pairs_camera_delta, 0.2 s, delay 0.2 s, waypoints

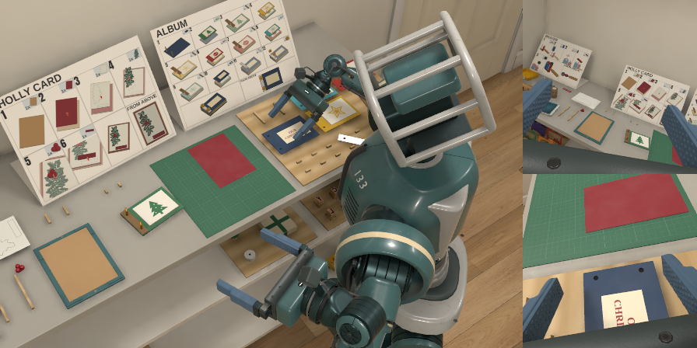R 66 -136 1974, -65 75 13, -60 -61 52, 99. L -24 140 1154, -82 -38 42, 57 -62 54, 110. Base. Camera 2287, 1 -66 -75

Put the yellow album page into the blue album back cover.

R: position x=+80 y=-45 z=+41 rotation rx=-0.1 ry=-1.0 rz=-0.7 | L: position x=+0 y=+0 z=+0 | base forward=+0 left=+0 turn_left=+0.0
